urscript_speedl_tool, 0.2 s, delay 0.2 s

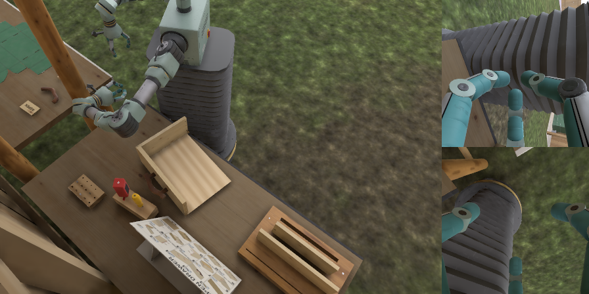R -529 1177 1327, -1 100 -2, 12 2 99, 89, tips 0 -53 147, 45 26 147, -45 27 147. L -470 1193 1051, 49 39 78, -5 -88 47, 16, tips 0 16 146, 13 -8 147, -14 -8 147. Base. Camera 2141, 2 86 52, 100 -2 0

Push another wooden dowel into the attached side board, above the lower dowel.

speedl(in_tool([0.000, 0.000, 0.000, 0.00, 0.00, 0.00]), a=5) # right
rq_move(94) # right
set_thumb([0.000, 0.000, 0.000]) # right
set_index([0.000, 0.000, 0.000]) # right
set_middle([0.000, 0.000, 0.000]) # right
speedl(in_tool([-0.021, -0.178, -0.178, 0.56, -0.02, -0.18]), a=5) # left
rq_move(227) # left
set_thumb([0.000, 0.000, 0.000]) # left
set_index([0.000, 0.000, 0.000]) # left
set_middle([0.000, 0.000, 0.000]) # left
set_base([0.000, 0.000, 0.00])
